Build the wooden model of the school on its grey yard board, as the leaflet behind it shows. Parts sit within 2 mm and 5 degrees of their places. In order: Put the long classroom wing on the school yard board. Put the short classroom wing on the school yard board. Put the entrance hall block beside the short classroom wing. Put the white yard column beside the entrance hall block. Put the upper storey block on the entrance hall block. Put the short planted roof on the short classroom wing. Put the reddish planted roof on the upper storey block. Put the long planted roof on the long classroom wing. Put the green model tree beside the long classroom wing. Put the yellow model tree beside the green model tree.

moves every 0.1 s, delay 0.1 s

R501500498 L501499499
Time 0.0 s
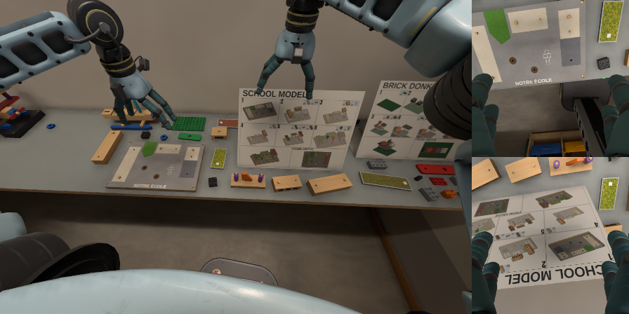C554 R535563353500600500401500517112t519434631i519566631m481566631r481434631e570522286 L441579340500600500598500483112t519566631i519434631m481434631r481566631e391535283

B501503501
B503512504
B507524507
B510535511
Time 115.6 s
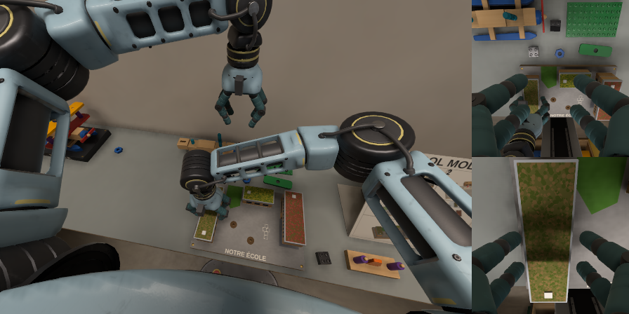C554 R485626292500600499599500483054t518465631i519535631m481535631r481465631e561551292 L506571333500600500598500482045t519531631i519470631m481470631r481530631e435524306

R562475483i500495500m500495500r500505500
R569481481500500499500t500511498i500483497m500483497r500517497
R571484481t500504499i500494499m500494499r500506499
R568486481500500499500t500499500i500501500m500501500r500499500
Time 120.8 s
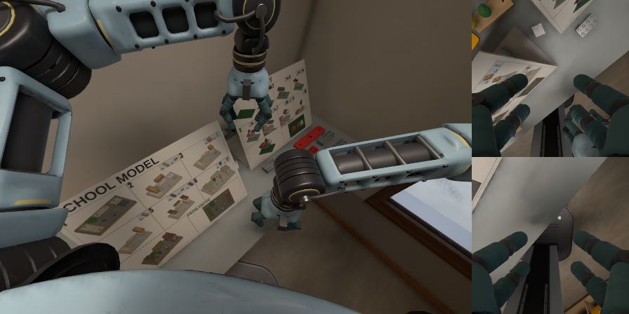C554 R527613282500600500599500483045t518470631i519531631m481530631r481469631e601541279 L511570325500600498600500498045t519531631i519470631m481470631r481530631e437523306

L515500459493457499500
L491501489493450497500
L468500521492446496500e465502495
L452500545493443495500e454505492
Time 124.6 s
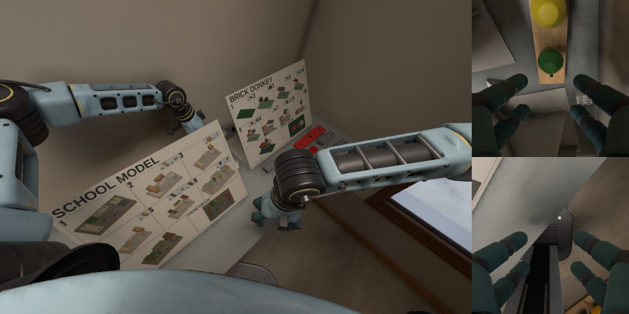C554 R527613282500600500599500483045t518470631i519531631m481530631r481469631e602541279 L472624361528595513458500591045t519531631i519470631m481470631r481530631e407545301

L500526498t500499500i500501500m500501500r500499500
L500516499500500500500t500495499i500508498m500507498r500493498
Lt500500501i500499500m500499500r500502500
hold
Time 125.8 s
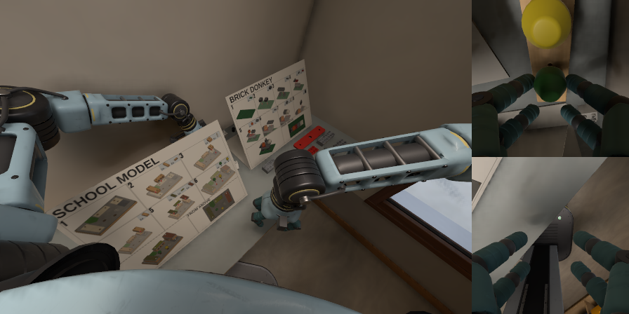C554 R527613282500600500599500483045t518470631i519531631m481530631r481469631e601541279 L472632361528595513458500591029t519523631i519477631m481481631r481518631e409548302

Lt500491498i500512497m500508497r500492497
Lt500487496i500518494m500513494r500487494
Li500518494m500512495r500488495
Lt500488497m500509497r500491497
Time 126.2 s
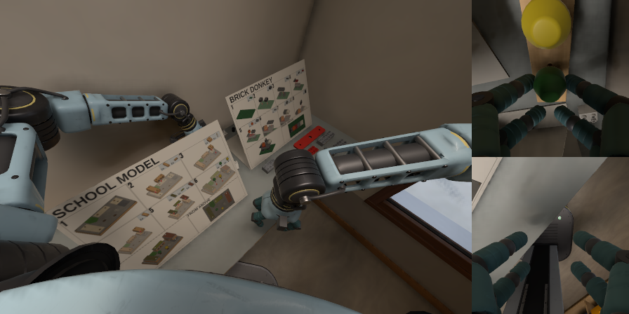C554 R527613282500600500599500483045t518470631i519531631m481530631r481469631e601541279 L472632361528595513458500591025t519520630i519479631m481492627r481508627e409548302

Lt500489497i500518494m500504499
Lr500497499
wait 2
L501491498
L500480498
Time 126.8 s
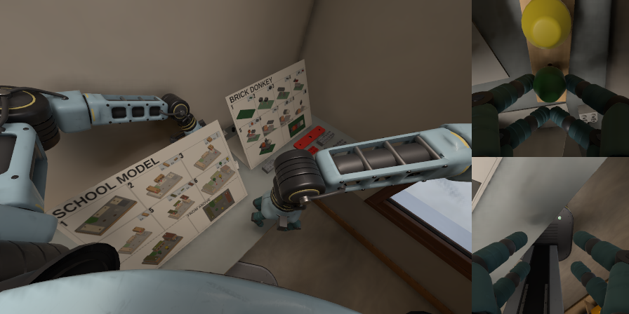C554 R527613282500600500599500483045t518470631i519531631m481530631r481469631e601541279 L472632361528595513458500591024t519519631i519479631m481493627r481506627e409548302

L500460499
L500443498
L499429493499503503500
L498422487497506506500
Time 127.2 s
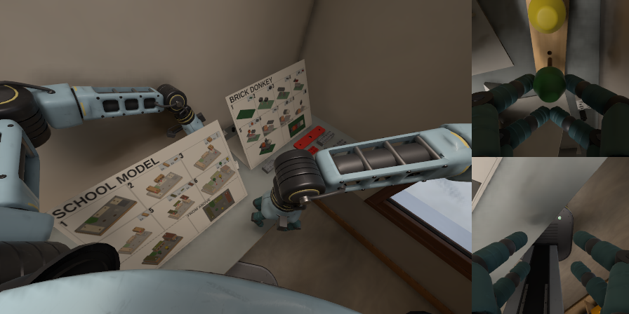C554 R527613282500600500599500483045t518470631i519531631m481530631r481469631e601541279 L472619361528595513458500591024t519519631i519479631m481493627r481506627e406542299

L496420479496509509500
L495421473495511512500e502466492
L494423468495513514500e505465492
L493424465495514515500
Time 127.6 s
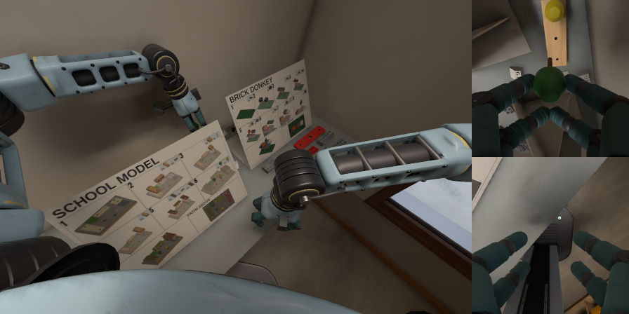C554 R527613282500600499599500483045t518470631i519531631m481530631r481469631e602541279 L470593354519598507467499594024t519519631i519479631m481493627r481506627e405531296

L493427464495513515500
L493431466496511513500
L494445472497508510500
L496461480498506507500
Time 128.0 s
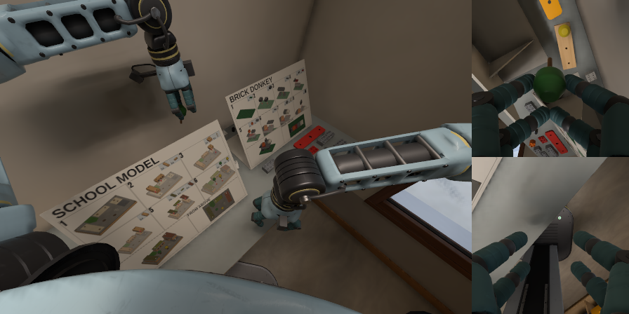C554 R527613282500600500599500483045t518470631i519531631m481530631r481469631e601541279 L467570343505600502480499598024t519519631i519479631m481493627r481506627e406522293

L498478488
hold
L500496497
hold
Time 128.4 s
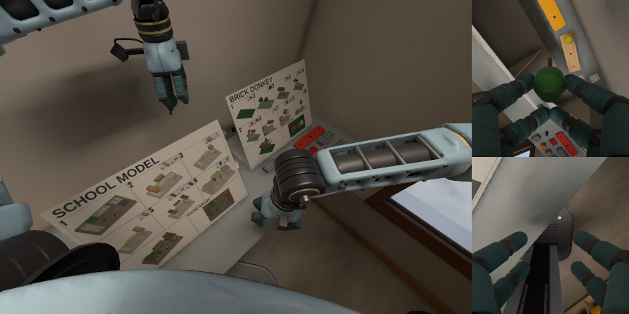C554 R527613282500600500599500483045t518470631i519531631m481530631r481469631e601541279 L466562340500600500484500599024t519519631i519479631m481493627r481506627e407520292

hold
hold
B498502505
B494504515
B489507527
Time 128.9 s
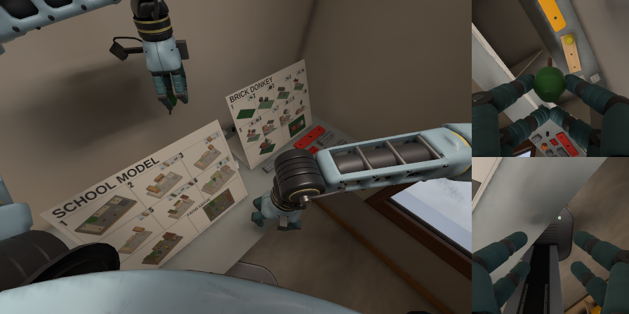C554 R527613282500600499599500483045t518470631i519531631m481530631r481469631e600541279 L466562339500600500484500599024t519519631i519479631m481493627r481506627e405520291

B484510538
B480512547
B477514556
B474516564
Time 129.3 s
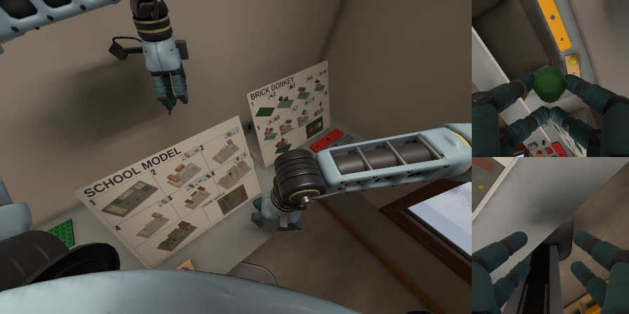C554 R527613281500600500599500483045t518470631i519531631m481530631r481469631e599541280 L466562339500600500484500599024t519519631i519479631m481493627r481506627e404520289

B471518570
B468519575
B466519579
B465520582
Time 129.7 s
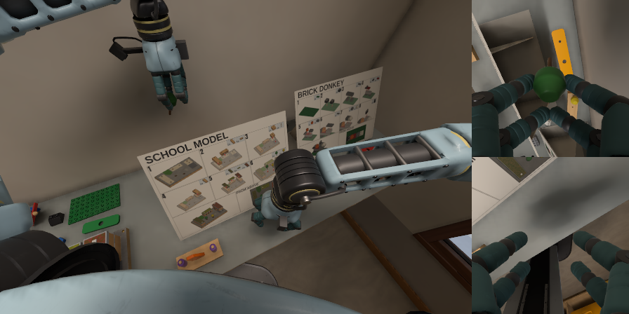C554 R527613281500600499599500483045t518470631i519531631m481530631r481469631e598541280 L466562339500600500484500599024t519519631i519479631m481493627r481506627e403520287

B466520582
B466520581
B467519578
B469518574
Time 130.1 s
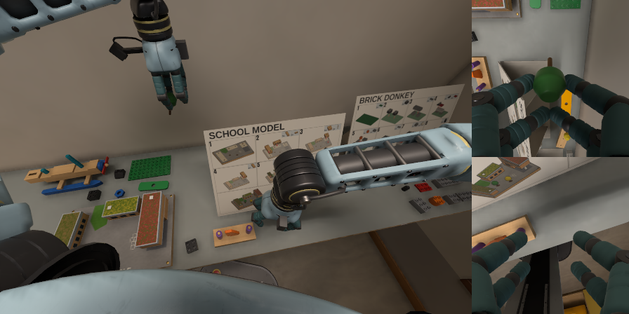C554 R527613282500600499599500483045t518470631i519531631m481530631r481469631e599541280 L466562339500600500484500599024t519519631i519479631m481493627r481506627e404520288

B472516568
B475515562
B478514553
B482512544
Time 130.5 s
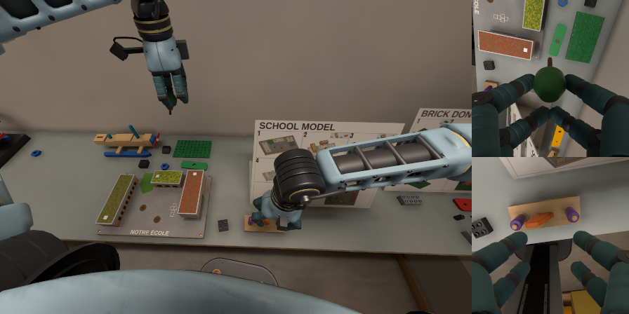C554 R528613282500600500599500483045t518470631i519531631m481530631r481469631e600541280 L466562340500600500484500599024t519519631i519479631m481493627r481506627e405520290

B486509534
B490506523
B495503512
hold
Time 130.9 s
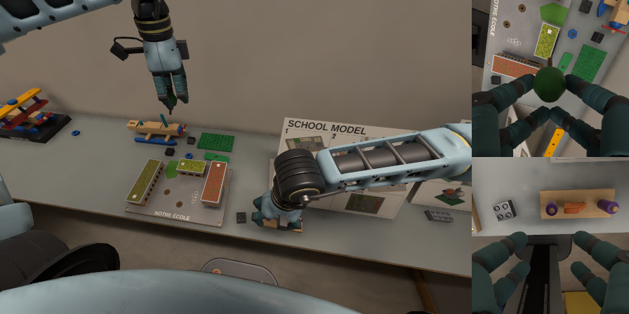C554 R528613282500600500599500483045t518470631i519531631m481530631r481469631e602541279 L466562340500600500484500599024t519519631i519479631m481493627r481506627e408520293

hold
hold
hold
L499499497
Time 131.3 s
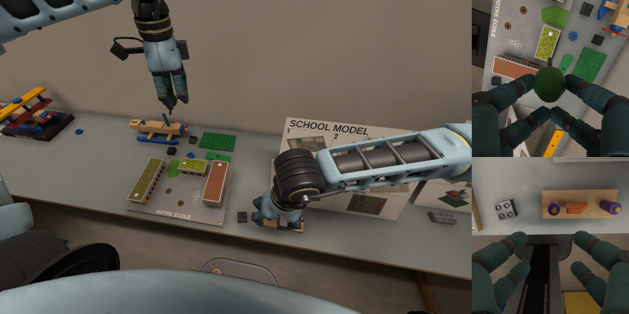C554 R527613282500600499599500483045t518470631i519531631m481530631r481469631e601541279 L466562339500600500484500599024t519519631i519479631m481493627r481506627e407520292

hold
hold
hold
L498506496500500499500
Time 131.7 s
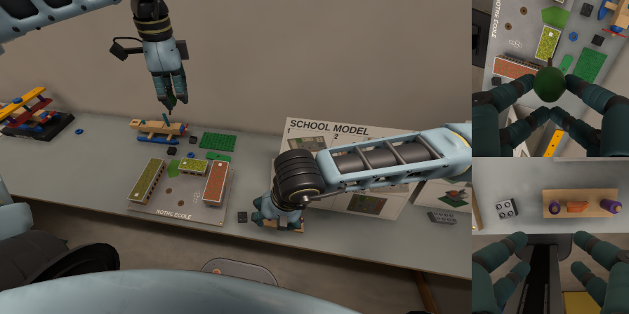C554 R527613282500600500599500483045t518470631i519531631m481530631r481469631e601541279 L466562339500600500484500599024t519519631i519479631m481493627r481506627e407520292

L494515491500499498500
L486532484501497496500
L480546477501496494500
L475558472501494491500
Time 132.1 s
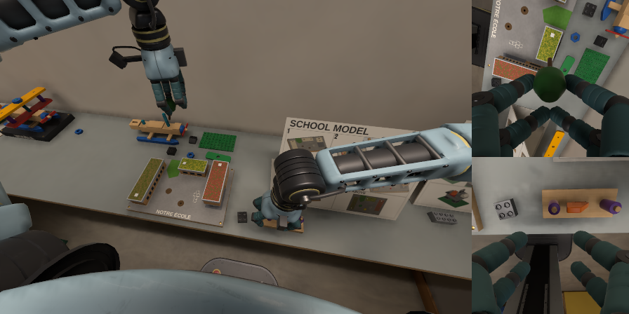C554 R527613282500600500599500483045t518470631i519531631m481530631r481469631e601541279 L463569337503600501482500598024t519519631i519479631m481493627r481506627e400525289

L473565469502494490500
L472568467502493488500
L472569466502492488500
L473569467502492488500
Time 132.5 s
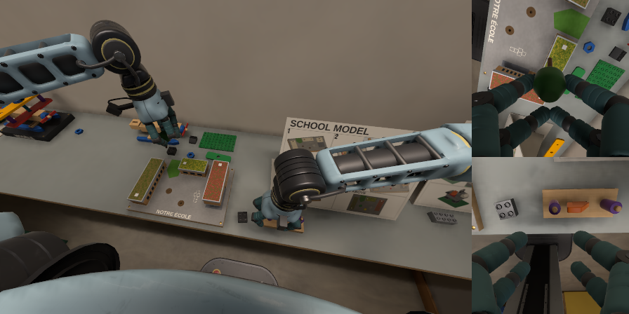C554 R527613282500600500599500483045t518470631i519531631m481530631r481469631e602541279 L455590327515599504475500597024t519519631i519479631m481493627r481506627e385541275

L475570469502493489500
L480570474502494491500
L485567480502495493500
L491554487
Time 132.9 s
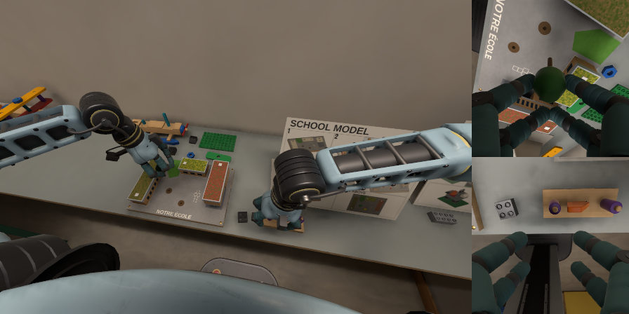C554 R527613282500600500599500483045t518470631i519531631m481530631r481469631e602541279 L447614318527596508468501595024t519519631i519479631m481493627r481506627e379553259

L495539493
L498521497501500500500
L500509499
hold
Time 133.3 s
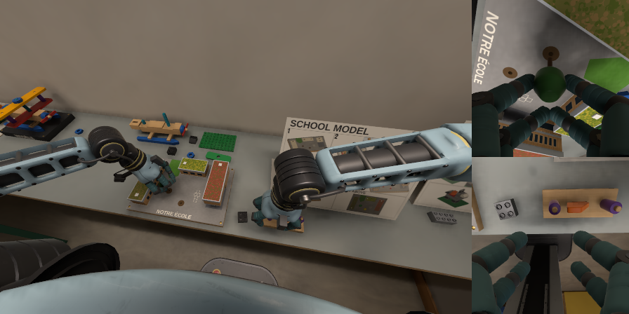C554 R527613282500600500599500483045t518470631i519531631m481530631r481469631e602541279 L445626316529595509466501594024t519519631i519479631m481493627r481506627e378554258

hold
hold
L501501499
L501503500500500501500
L501504499
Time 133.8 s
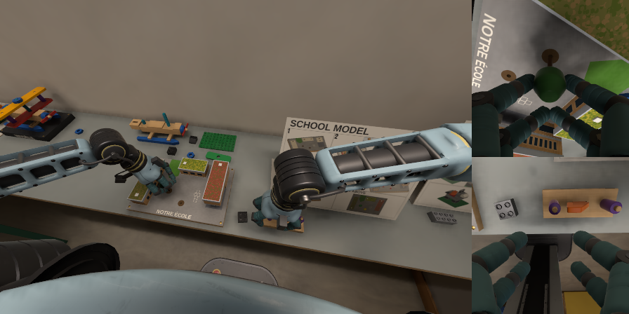C554 R527613282500600500599500483045t518470631i519531631m481530631r481469631e602541279 L445627316529595509466501594024t519519631i519479631m481493627r481506627e378554258

L501504499
L501503499
L501503499
hold
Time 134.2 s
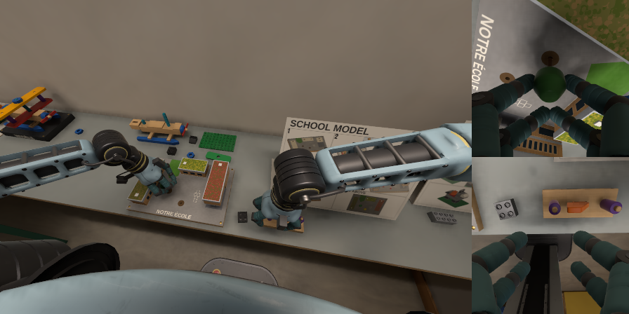C554 R527613282500600500599500483045t518470631i519531631m481530631r481469631e602541279 L446628316528596509466501594024t519519631i519479631m481493627r481506627e379553259

hold
hold
hold
L500501499
L500503499
